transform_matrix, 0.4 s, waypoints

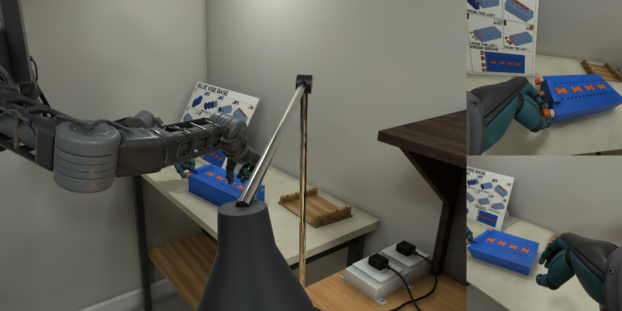R 609 -184 144, -14 35 -93, 93 36 0, 20, tips 15 29 124, 24 64 125, 6 64 125, -10 40 66. L 533 102 54, 12 -65 -75, -89 -41 21, 6, tips 15 -32 124, 15 -62 125, 6 -44 70, -10 -41 62. Base. Camera 271 -1178 595, 29 89 -34, 95 -31 0
right matrix: -0.335 0.932 -0.137 0.609 0.863 0.362 0.351 -0.184 0.377 -0.001 -0.926 0.144; gripper: 0.020; thumb: 0.015 0.029 0.124; index: 0.024 0.064 0.125; middle: 0.006 0.064 0.125; ring: -0.010 0.040 0.066
left matrix: 0.443 -0.888 0.122 0.533 -0.641 -0.409 -0.649 0.102 0.627 0.209 -0.751 0.054; gripper: 0.006; thumb: 0.015 -0.032 0.124; index: 0.015 -0.062 0.125; middle: 0.006 -0.044 0.070; ring: -0.010 -0.041 0.062
base: 0.000 0.000 0.000

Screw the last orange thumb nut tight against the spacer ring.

right gripper: 0.021
left matrix: 0.279 -0.906 0.319 0.532 -0.719 -0.417 -0.556 0.102 0.637 -0.074 -0.767 0.054; gripper: 0.000; thumb: 0.017 -0.053 0.117; index: 0.018 -0.044 0.118; middle: 0.006 -0.044 0.066; ring: -0.010 -0.041 0.058
